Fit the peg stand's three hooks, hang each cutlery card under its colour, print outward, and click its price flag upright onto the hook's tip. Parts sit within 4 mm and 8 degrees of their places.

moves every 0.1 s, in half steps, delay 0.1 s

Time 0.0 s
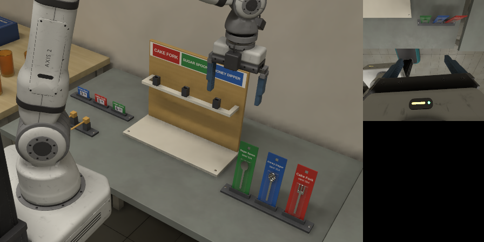C533 R538639485500600500588500452110e449557468

hold
R497502506
R494508519
R486518542
R479530565502502500460
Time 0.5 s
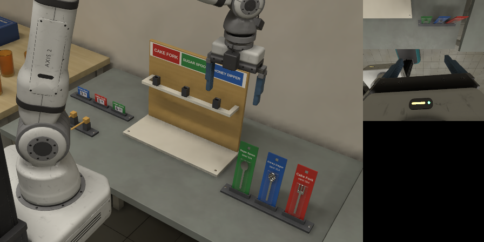C533 R538640487500600500588500452110e449557468

R471538586502502498460
R466544596504502498460
R465546602504502498460
R465548604504502500460
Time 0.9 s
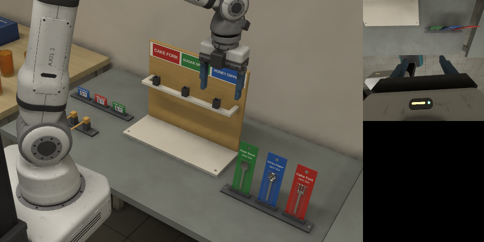C533 R531648504501600501587500451079e449557471

R465548604504502500460
R463548604
R463546602504502498500
R461548603
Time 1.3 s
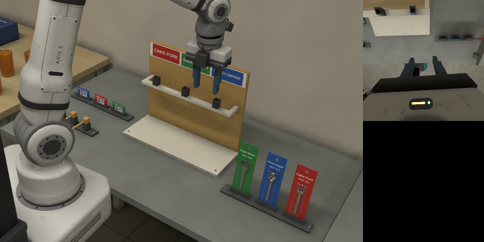C533 R524657525501600503587500450043e451559477

R454550599504502498500
R448550596
R441552591504502500500
R437552587504502500500
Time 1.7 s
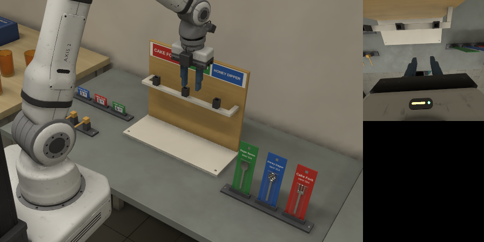C533 R514667545503600504586499449034e454561486

R430554580504502500500
R423552574504502500500
R416554565504502500500
R412554560504502500500
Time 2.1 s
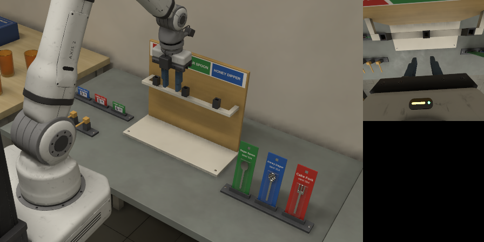C533 R500678561504600506585500447034e454563495

R409552552
R404552544504500498500
R399550537504502498500
R397550531504502500500
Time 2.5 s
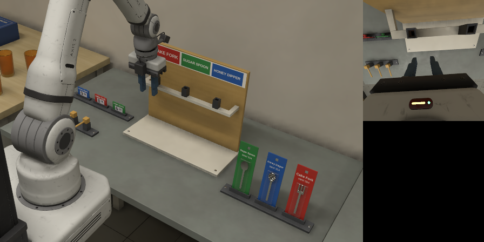C533 R481689571506600508585499447034e450566504

R396550527504502500500
R396550525
R392550521502502500500
R394548521502502500500
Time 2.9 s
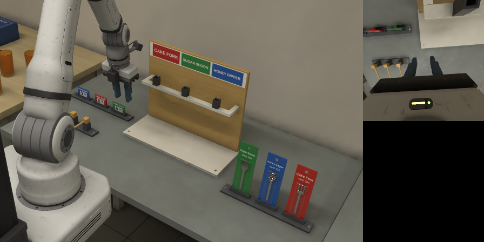C533 R460699576507599509584499446034e443568511

R396548521504502500500
R398546523
R408548520
R425550516502500500500
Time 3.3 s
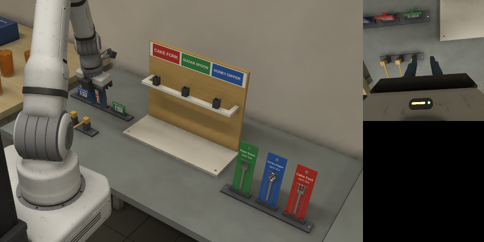C533 R439709580508599511583500445034e434572520

R453546509
R476538505
R492524503
hold
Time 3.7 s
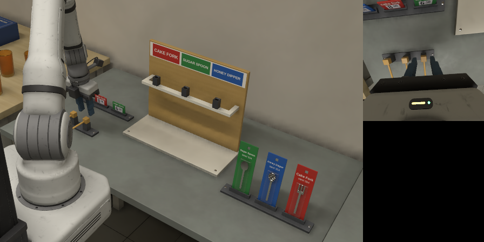C533 R430717582508599512583500445034e428578527

hold
R502498498
hold
hold
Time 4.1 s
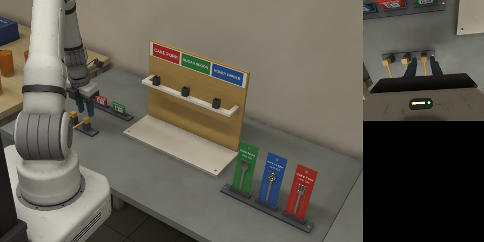C533 R430718582508599512583500444034e428579528

R500500500
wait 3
R498506498
R498512496
R497526494
R498534496
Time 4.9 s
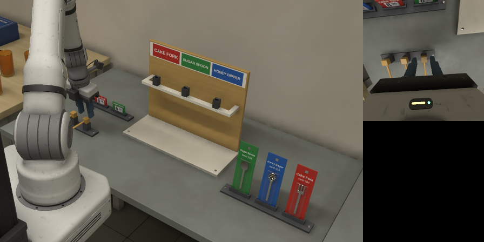C533 R430719581508599512583500444034e428579529

R498532496
R500520500
R500510500
hold
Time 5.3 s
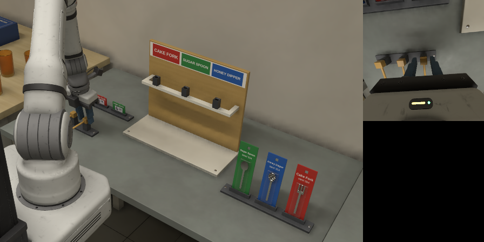C533 R430725581508599512583500445034e427583533

hold
R500498498500500500466
hold
hold
hold
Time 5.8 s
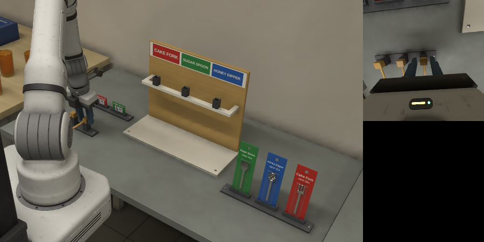C533 R430726581508599512583500444034e427583533

hold
hold
hold
hold
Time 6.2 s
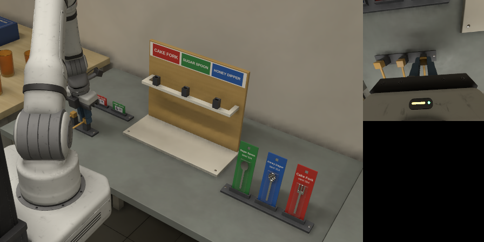C533 R430726581508599512583500444017e427583533

R500488500
R500474500
R500454500
R500442500
R502432500
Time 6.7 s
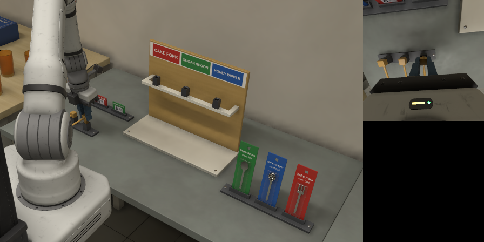C533 R430721581508599512583500445017e428580530

R506432499
R522434500
R543438504
R567438505
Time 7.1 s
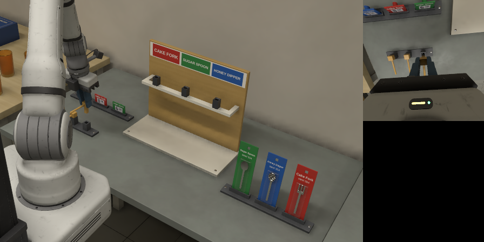C533 R431708581508599512583500445017e429573520

R583438507
R593436508
R597436508
R597434508
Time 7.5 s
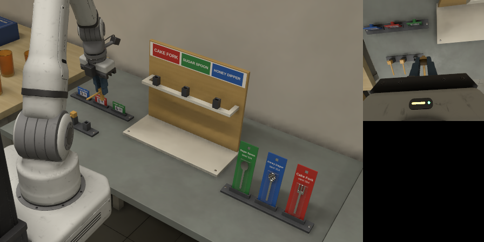C533 R447695582507599512583500445017e436568512

R597436506
R595434506
R595436508
R593436508
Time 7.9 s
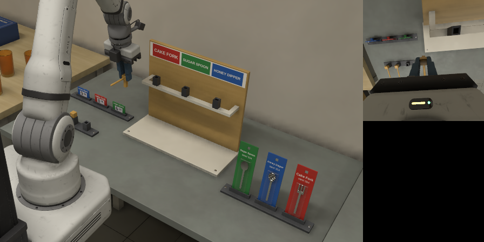C533 R466682584507599512583501445017e442565506

R589442507
R577454506
R561472504
R537498504
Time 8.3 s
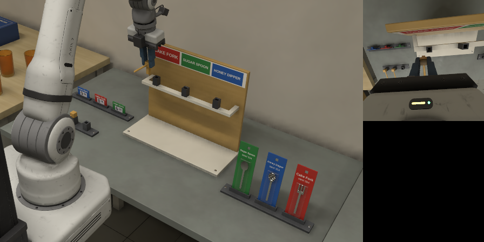C533 R484670586507599512583501445017e448565504

R518516502
R504516502
R500506500
hold
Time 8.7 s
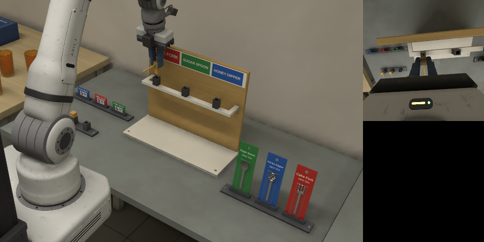C533 R489672586508599512583500444017e450567506

hold
R500500500
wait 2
R500508502498500500500
R500514504
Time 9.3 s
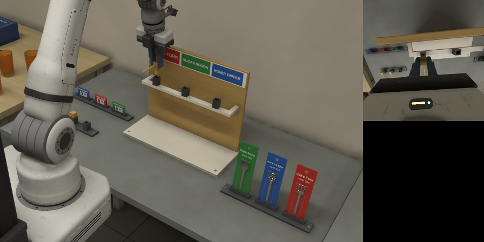C533 R489672586508599512583500444017e450567506

R500520504
R500520502
R500526500
R500530500
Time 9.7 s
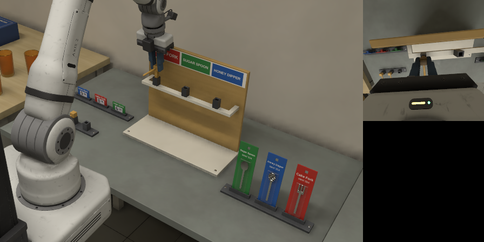C533 R489676587508599511583500444017e451568508

R500530500
R500524500
R500514500
hold
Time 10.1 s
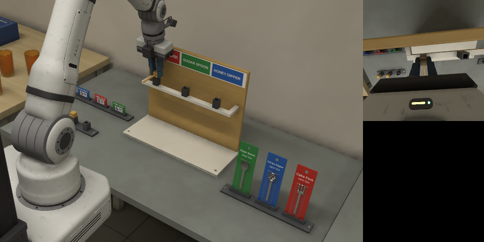C533 R489681587508599511583500444017e452569510

hold
R500502500498498502517
hold
R500502500500500500500
hold
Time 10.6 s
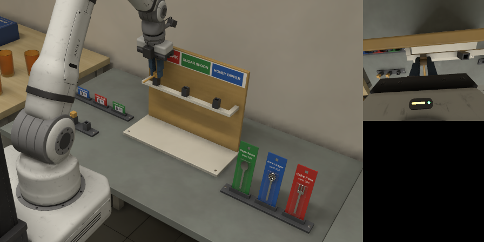C533 R489681587507599511584500445020e453570511

hold
hold
R500500500
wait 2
R498488498
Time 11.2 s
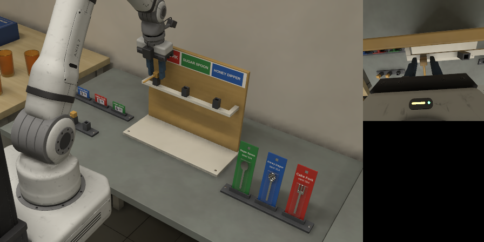C533 R489682587507599511583500445034e452570511

R496474496
R489458493
R481454492
R463472496
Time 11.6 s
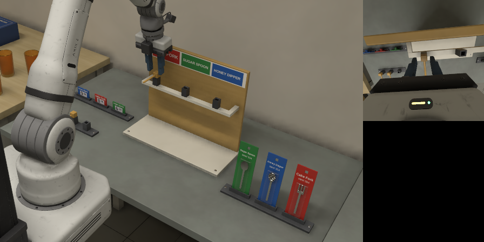C533 R487676586507599511583500445034e451568508

R443498498
R422524504
R408536506
R400544507
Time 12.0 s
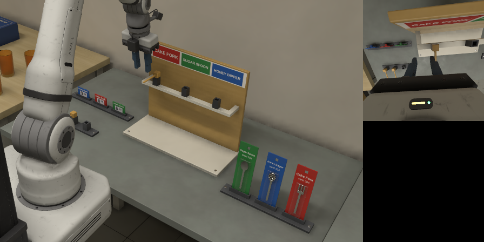C533 R475676586508599511583500445034e446566506

R396546507
R398550507
R400554507
R402558506
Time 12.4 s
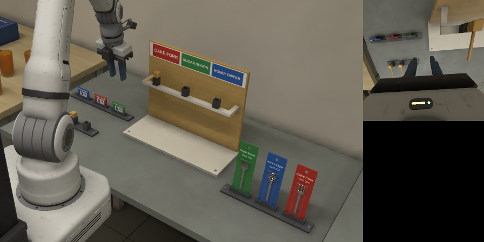C533 R455686587508599511583499445034e439567510

R404562506
R406564506
R410568505
R412568505
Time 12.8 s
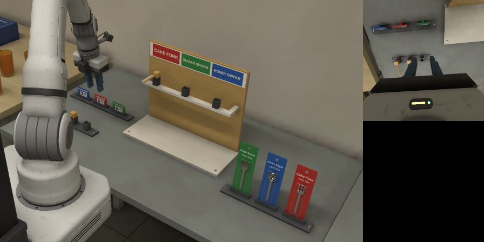C533 R436699588508599511583499445034e432571517

R414566505
R428564506
R446560504502502502500
R470548503
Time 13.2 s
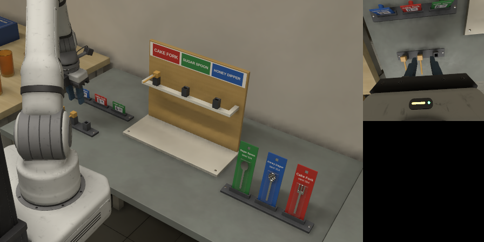C533 R420712589508599511583499445034e423577527

R488534499
R498518500
hold
hold
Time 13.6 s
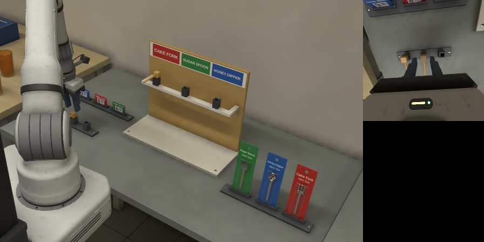C533 R417718589507599511583500444034e421582531

hold
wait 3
R500506500
R500514500
R500526500500498498500
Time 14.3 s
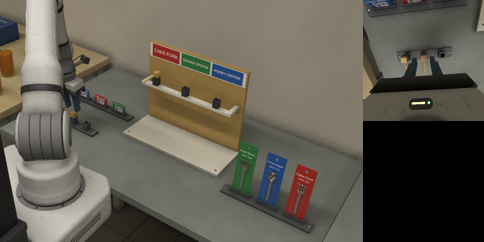C533 R417719589507599511583500444034e421582532

R500532500
R500530500
R500520500
R500508500
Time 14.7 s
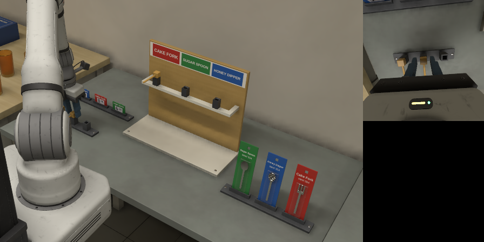C533 R417725589508599511583500445034e420586535

hold
hold
R500500500500500500466
hold
hold
